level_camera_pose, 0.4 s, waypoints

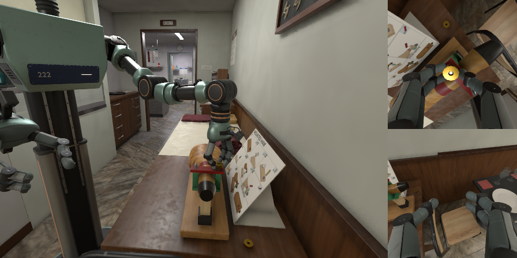R -253 165 278, 79 51 -34, -36 -7 -93, 52, tips 0 -36 145, 12 34 147, -12 34 147. L 83 286 535, 1 100 0, -77 0 -63, 20, tips 0 18 145, 12 -20 146, -12 -18 147. Base. Camera 556, 0 30 95, 100 -1 0
R437541319579551466464493407052t500500500i500500500m500500500 L521571384501600500423500437020t500500500i500500500m500500500 B500500500

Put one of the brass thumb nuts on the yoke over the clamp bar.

R437541319579551466464493407053 L520572384500600500402500521006t500497499i500504499m500503499
